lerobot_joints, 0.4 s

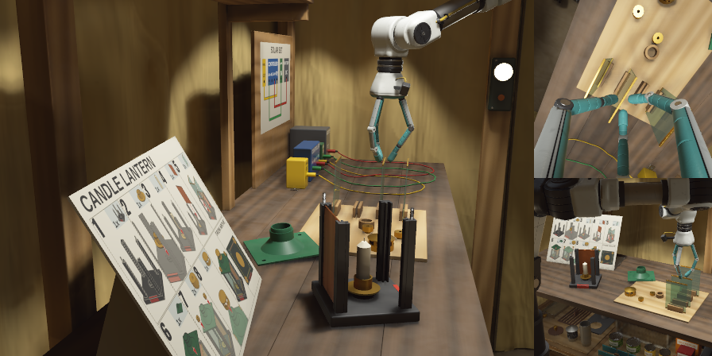R joints 101 68 -123 108 85 -66 43, 515 -424 158, 3 0 -100, 100 -6 3, 19, tips 0 -16 200, 14 8 199, -14 8 199. Torso joints 490. Camera 513 933 402, 21 -95 -22, -98 -21 0
{"j1.pos": 101.0, "j2.pos": 67.8, "j3.pos": -123.5, "j4.pos": 107.9, "j5.pos": 85.0, "j6.pos": -65.6, "j7.pos": 43.5, "grip.pos": 11, "thumb_x.pos": 0.0, "thumb_y.pos": -15.6, "thumb_z.pos": 199.7, "index_x.pos": 13.9, "index_y.pos": 8.2, "index_z.pos": 199.3, "middle_x.pos": -14.0, "middle_y.pos": 8.4, "middle_z.pos": 199.2, "t1.pos": 489.7}

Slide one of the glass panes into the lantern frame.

{"j1.pos": 98.8, "j2.pos": 67.2, "j3.pos": -123.7, "j4.pos": 107.1, "j5.pos": 83.8, "j6.pos": -63.5, "j7.pos": 44.0, "grip.pos": 2, "thumb_x.pos": 0.0, "thumb_y.pos": -6.6, "thumb_z.pos": 199.7, "index_x.pos": 6.9, "index_y.pos": 4.6, "index_z.pos": 199.3, "middle_x.pos": -7.1, "middle_y.pos": 3.8, "middle_z.pos": 199.2, "t1.pos": 489.7}
